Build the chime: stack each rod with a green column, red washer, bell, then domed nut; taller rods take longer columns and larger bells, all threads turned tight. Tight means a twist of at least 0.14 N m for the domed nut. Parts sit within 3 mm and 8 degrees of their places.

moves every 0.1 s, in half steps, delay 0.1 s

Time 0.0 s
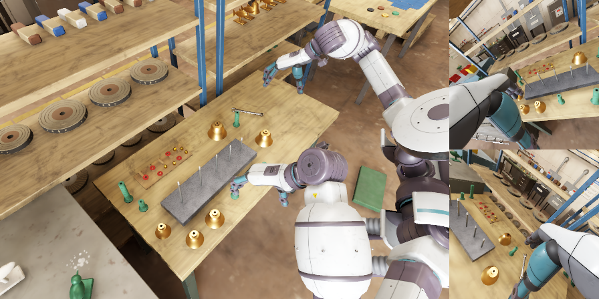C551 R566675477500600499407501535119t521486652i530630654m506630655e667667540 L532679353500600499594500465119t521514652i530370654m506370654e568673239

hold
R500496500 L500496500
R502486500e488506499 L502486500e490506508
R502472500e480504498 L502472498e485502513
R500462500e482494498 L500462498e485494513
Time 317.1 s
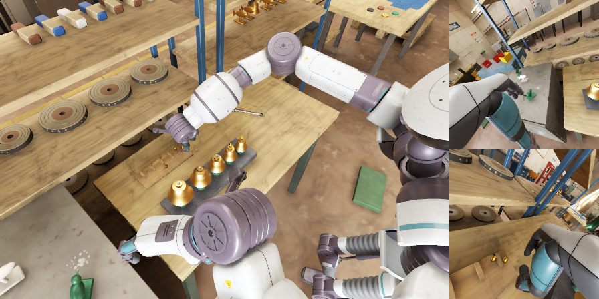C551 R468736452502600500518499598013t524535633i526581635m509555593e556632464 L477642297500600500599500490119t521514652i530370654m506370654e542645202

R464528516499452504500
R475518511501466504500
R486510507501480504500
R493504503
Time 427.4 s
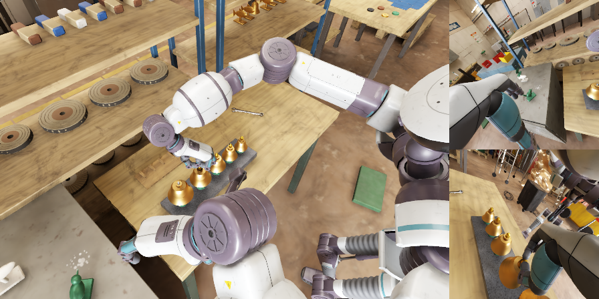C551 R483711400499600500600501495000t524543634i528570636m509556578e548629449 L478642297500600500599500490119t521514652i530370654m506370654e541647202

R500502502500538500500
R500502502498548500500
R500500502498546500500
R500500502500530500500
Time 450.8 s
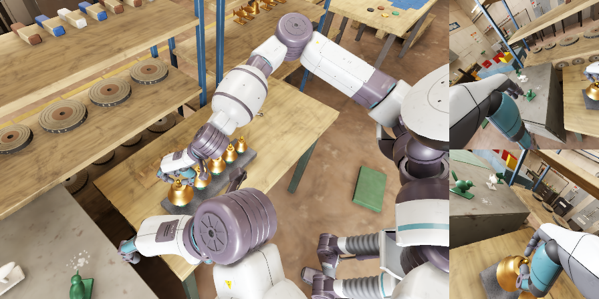C551 R465706382501600501401500510011t524536633i526580635m509554593e559616463 L478642297500600500599500490119t521514652i530370654m506370654e541647202

R498500502496460501500
hold
hold
hold
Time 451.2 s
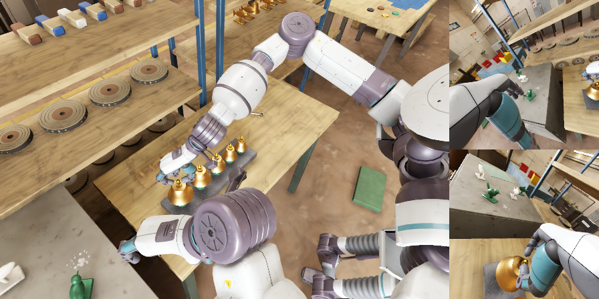C551 R465706382500600500401500486011t524536633i526580635m509554593e563618469 L477642297500600500599500490119t521514652i530370654m506370654e541647202

Rt500501500i500498500
Rt500504500i501495500
R500500500500502500500
Ri501495500
Rt500502500i500495500
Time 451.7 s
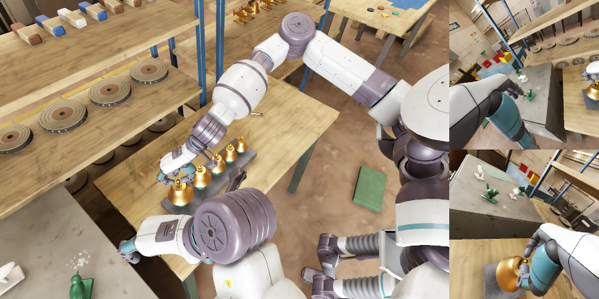C551 R465706382500600499401500487006t524539633i527576635m509554593e564618470 L477642297500600500599500490119t521514652i530370654m506370654e541647202

R500502500500502500500t500502500i500495500
R500502500500504500500t500503500i501495500
R500502500500510500500t499500500i501495500
R500500500500518500500t500500499i500499499
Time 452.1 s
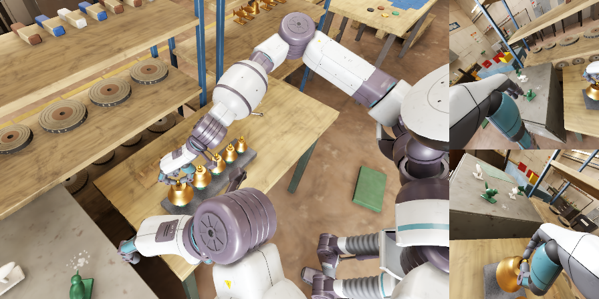C551 R465706382500600499401500488001t524541633i527571636m509554593e563618469 L477642297500600500599500490119t521514652i530370654m506370654e541647202

R500502500500536498500t501504498i501496497m500500498
R502502500500556498500t501508497i501493495m500499496e476484462
R502500500502578500500
R502500500502596500500t501508497i501492495m500500496
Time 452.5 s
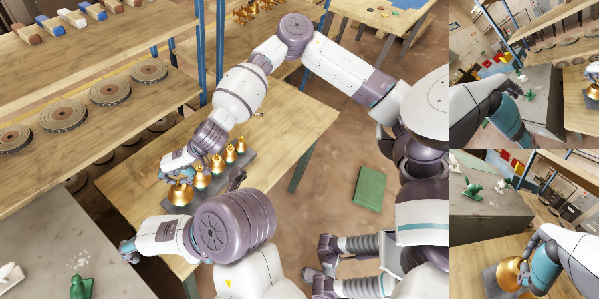C551 R465706382501600499401501514001t524541633i527570636m509554591e561617465 L477642297500600500599500490119t521514652i530370654m506370654e541647202

R500500498502604498500i502491495m500500496
R500502498502604498500t501508497i502490495m500500496e446498404
R500502498504604499500m500500496
R500502498504606499500
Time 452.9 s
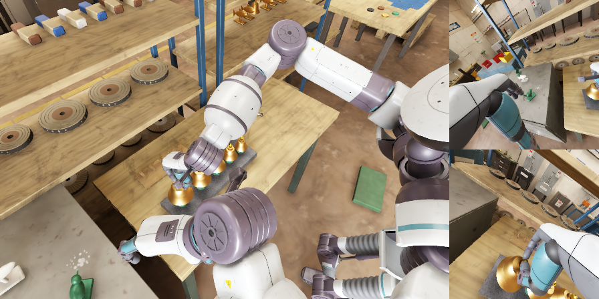C551 R465706382500600498434502576000t524542632i527570635m509554586e551616449 L478642297500600500599500490119t521514652i530370654m506370654e541647202

R500504498503606497500m500500496
R500504498503604497500e462526414
R500504498503604497500m500501497e470514415
R499502496502604498500e469554436
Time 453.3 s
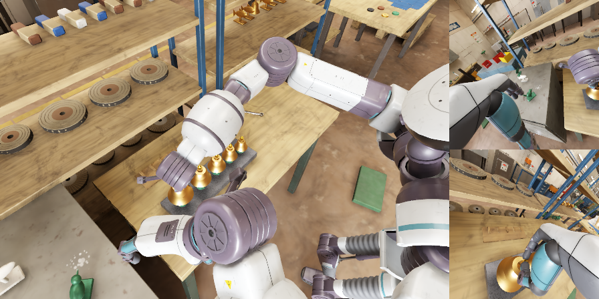C551 R466706382500600498505502600000t524542633i527570636m509554581e542621432 L478642297500600500599500490119t521514652i530370654m506370654e541646202

R499502496502604498500
R500504498500604498500m500501499e481552459
R500504498500604498500e489524465
R498504498500604498500
